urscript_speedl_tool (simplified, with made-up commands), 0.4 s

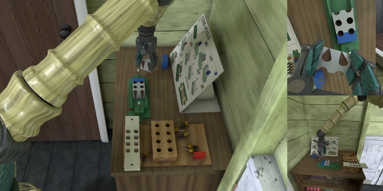R 14 880 998, 1 100 1, -89 0 45, 58. Base. Camera 1852, 0 74 67, 100 0 0

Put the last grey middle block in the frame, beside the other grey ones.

speedl(in_tool([0.244, -0.040, 0.072, 0.00, -0.01, -0.94]), a=5)
rq_move(146)
set_base([0.000, 0.000, 0.000])
